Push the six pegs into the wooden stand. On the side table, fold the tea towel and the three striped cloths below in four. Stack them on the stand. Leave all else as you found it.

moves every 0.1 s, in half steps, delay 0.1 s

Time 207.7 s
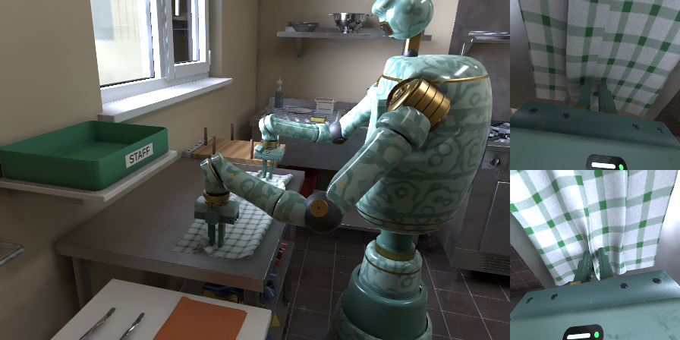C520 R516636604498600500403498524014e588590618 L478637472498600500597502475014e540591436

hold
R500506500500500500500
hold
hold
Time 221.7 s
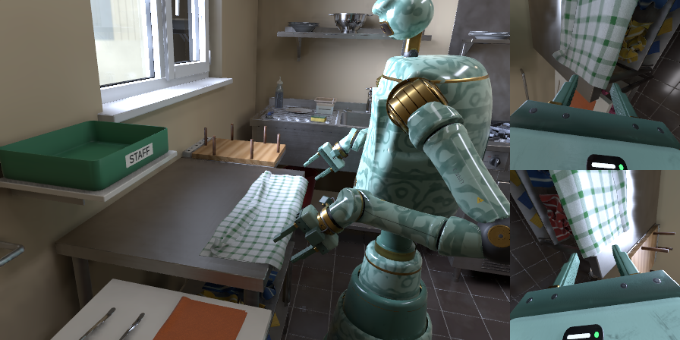C520 R559628602427566518436425517061e661577626 L522629455427566519564575484060e615583398

R506530500508500530500 L504532498508500532500
R493524502508500530500 L493524502508500530500
R476516505506500522500 L479514508505500521500
R466508506505500513500 L468508508503500514500
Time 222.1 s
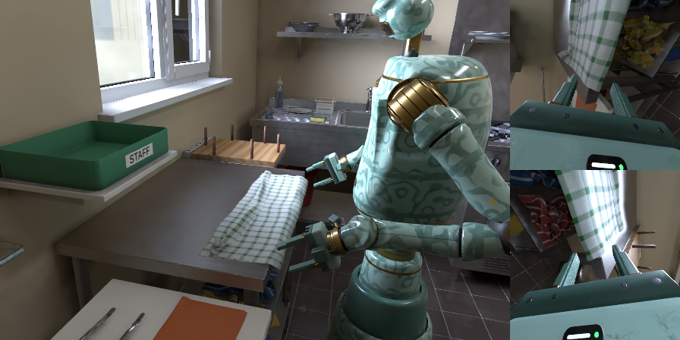C520 R560635602415548521454412512061e671582611 L522635455415548522546588488060e629586409

R465502508503500508500 L468502508503500508500
R475502506 L476500508503500506500
R487500505500500503500 L489500503
hold
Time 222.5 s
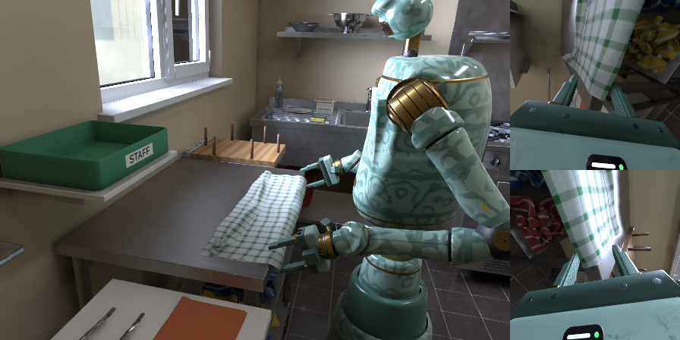C520 R553635603412543522459410511061e668587607 L516636457412542523541591489060e627592414

hold
hold
R497500500 L497500500
R496500502 L494500503
R493500502 L493500502
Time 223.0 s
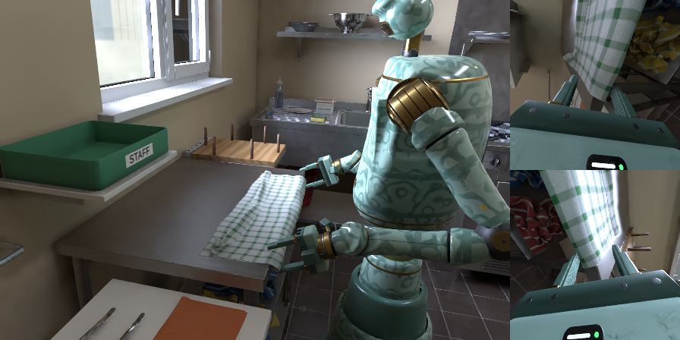C520 R553635603412542522459409511061e668588607 L516636457412542523541591490060e626592414

R492500503500500500490 L493500502500500500491
R493500502 L493500502
R497500500500500500481 L496500502500500500481
R503500500 L501500499
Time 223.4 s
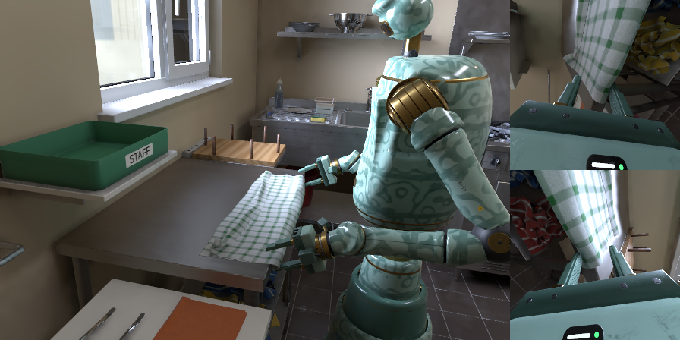C520 R551635604412542522459409511037e666589608 L514636458412542523541591490037e625593414

R506498500500500500468 L506498497500500500468
R507498498 L507498498
R501496501 L506498500
L501500499
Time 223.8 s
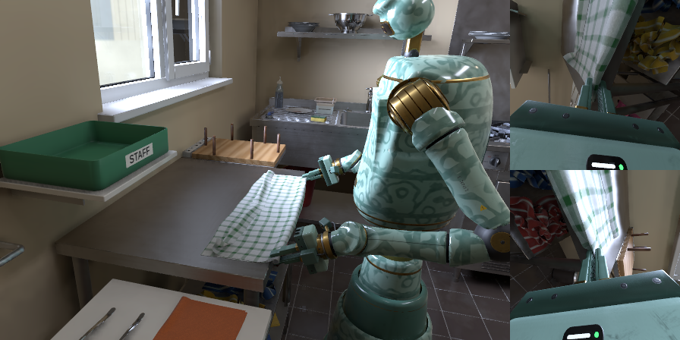C520 R553635603412542522459409511004e667588608 L516636457412542523541591490012e625592414

R500500500
hold
hold
hold
hold
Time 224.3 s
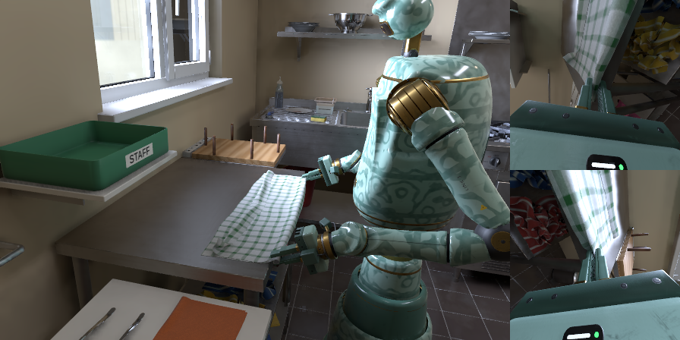C520 R553635603412542522459409511004e668588607 L516636457412542523541591490012e626592414

R496486502500500497500 L497486503498500496500
R493470502498500493500 L494470506498500493500
R489456503498500490500 L489456506497500492500
R485446505498500490500 L482446505497500492500
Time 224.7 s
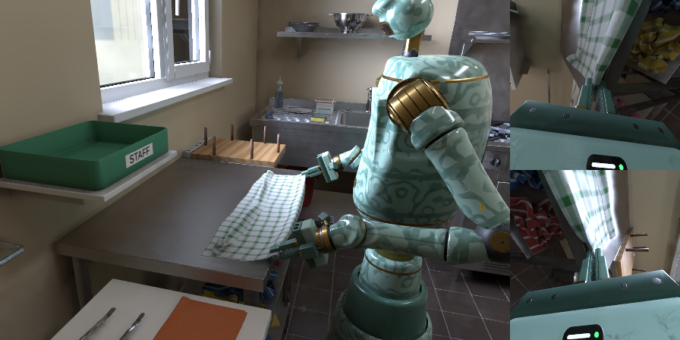C520 R552631604413545522456411511004e666586611 L515632458414545523544589489012e624591411

R478444506497500492500 L476442508497500492500
R470446508497500492500 L469444509497500492500
R465448508500500492500 L463446509498500493500
R462450508498500493500 L462450511498500493500
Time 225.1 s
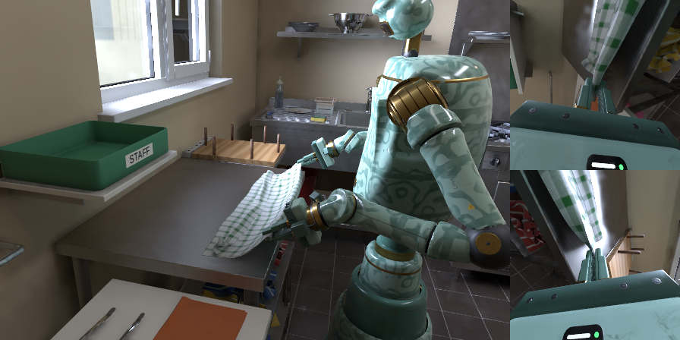C520 R546619605417551521451414513004e659583622 L509619460417551521549586487012e613589403

R461450509498500493500 L462450511498500493500
R459450511498500493500 L462448508498500493500
R461448509498500493500 L462448508498500493500
R463448509498500493500 L463448509498500493500
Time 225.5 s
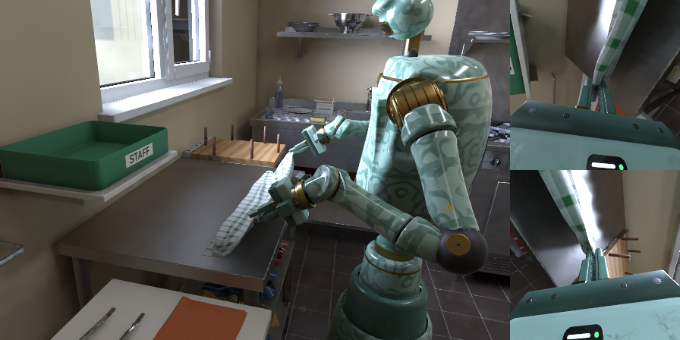C520 R538608607419555521446417514004e648583629 L500609462419555521554583487012e597591400

R466446509497500494500 L466446509497500494500
R466444509498500496500 L468444508498502496500
R465444508498500496500 L468444508500502497500
R465446508498500496500 L466444506498500496500e428492512
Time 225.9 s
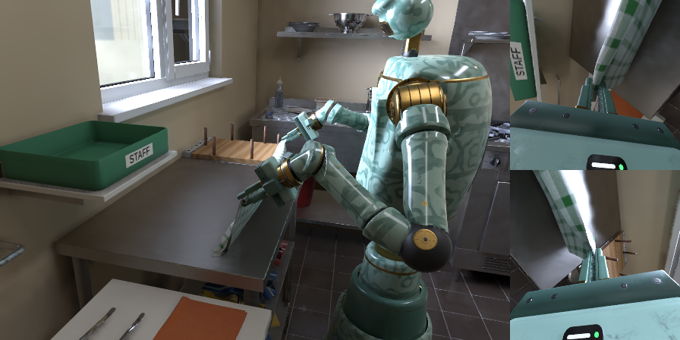C520 R531597609422559520443419515004e635583633 L494598463422559520557581485012e581590400

R466444509498498496500 L465444508498500496500
R468444508 L466444509498500496500
R469444506500500497500 L469442509500500497500
R469444506498500496500 L470444508500500497500
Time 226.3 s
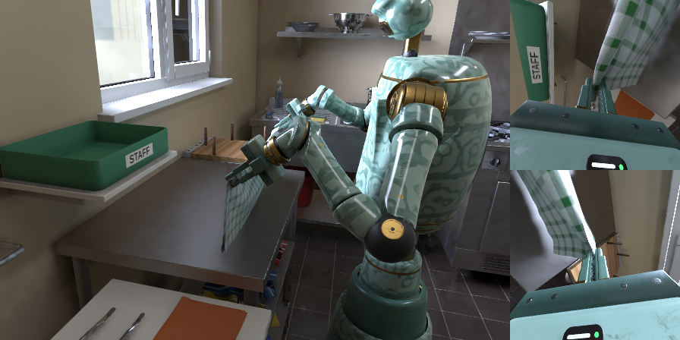C520 R523584611423561519441421515004e622580637 L485585466424562519560579484012e565587403

R472448506498500496500 L472448506498500496500
R476456508 L476454505
R480466506499500499500 L483464503500500497500
R489474503 L489474503e476490510
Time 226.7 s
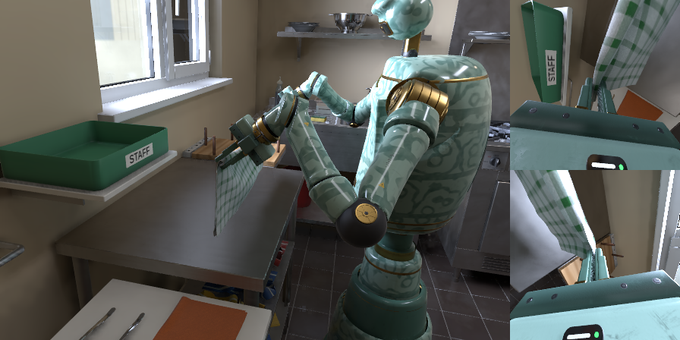C520 R517574613425563519439423516004e609576638 L479574467425564519562577484012e552581405

R494484500 L493484502e487498510
Le497502503
R500500500501500499500
hold
